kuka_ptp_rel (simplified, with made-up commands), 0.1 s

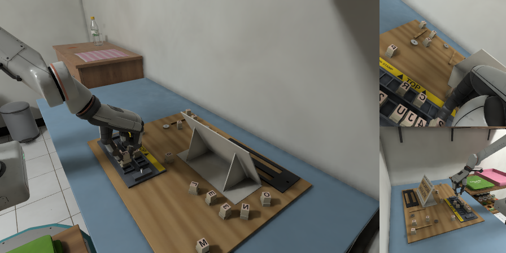R joints 42 -3 131 39 38 -90, 468 -224 87, 0 0 -100, 100 1 0, 7, tips 22 45 176, 23 82 178, 10 64 89, -14 60 80, -31 60 72. Torso joints 424. Base. Camera 295 -806 511, 51 71 -49, 81 -58 0

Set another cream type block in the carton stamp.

PTP_REL {A1 -0.07, A2 0.36, A3 0.23, A4 0.77, A5 -0.65, A6 -0.30}
GRIP(0.0)
